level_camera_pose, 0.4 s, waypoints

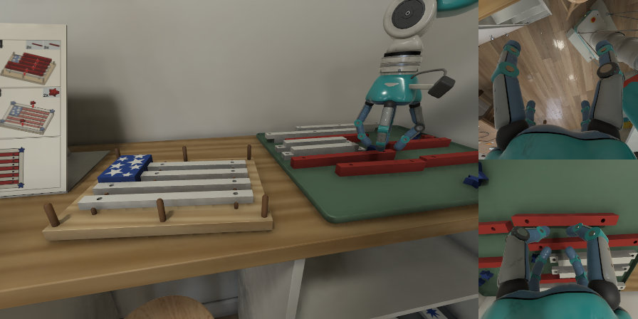R 287 145 408, 1 100 -8, -79 6 61, 38, tips 0 -26 123, 25 0 123, 0 25 123, -26 0 123. L -353 -1 -44, 0 100 0, 79 0 62, 126, tips 0 73 123, 73 0 123, 0 -73 123, -73 0 123. Base. Head -38 24. Camera 202, 0 41 91, 100 0 0
R572536352501600492421506561038t500500500i500500500m500500500r500500500 L412500239500600500579500562126t500500500i500500500m500500500r500500500 B500500500 E500500

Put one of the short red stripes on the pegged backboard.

R571541346501600493421505561038
